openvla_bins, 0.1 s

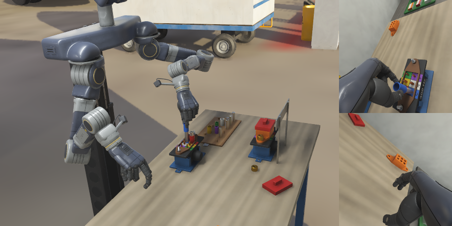R -110 221 1166, 7 91 40, 88 13 -45, 69, tips 15 5 125, 24 88 126, 6 89 126, -10 40 66, -21 39 60. L 69 45 1511, 7 91 40, -29 -36 88, 8, tips 15 -31 124, 16 -61 126, 7 -45 63, -10 -43 56, -22 -42 51. Base. Camera 1668, -7 -91 -40

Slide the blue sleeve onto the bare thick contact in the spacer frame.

128 128 128 128 128 128 184 128 128 128 128 128 128 128 128 128 128 128 128 128 128 128 128 129 128 128 128 128 0 128 128 128 128 128 128 128 128 128 128 128 128 128 128 128 128 128 128
